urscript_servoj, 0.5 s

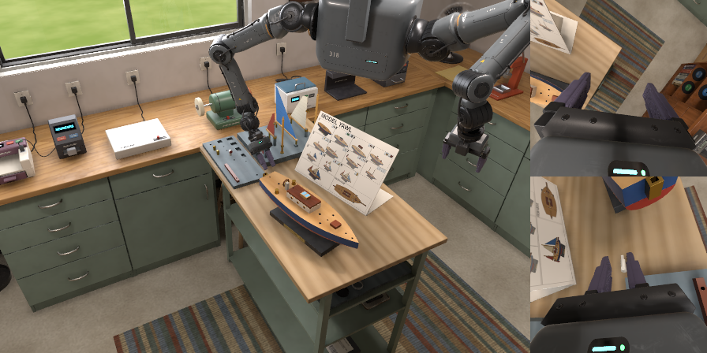R joints 19 65 -123 89 39 17 -137, 110 -314 87, 34 64 -69, 83 -54 -10, 29. L joints -24 130 0 128 -62 26 124, 266 428 459, -34 5 -94, 21 98 -3, 94. Torso joints 774. Base. Camera 1525 402 1237, -71 -37 -61, -46 89 0
servoj([0.3331, 1.1403, -2.1421, 1.5451, 0.6724, 0.2908, -2.3902]) # right
rq_move(177) # right
servoj([-0.4103, 2.2679, -0.0022, 2.2371, -1.0827, 0.4538, 2.1645]) # left
rq_move(0) # left
set_torso([0.774])
set_base([0.000, 0.000, 0.0000])

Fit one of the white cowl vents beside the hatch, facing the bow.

servoj([0.2420, 1.0404, -2.1191, 1.3267, 0.7854, 0.4096, -2.4292]) # right
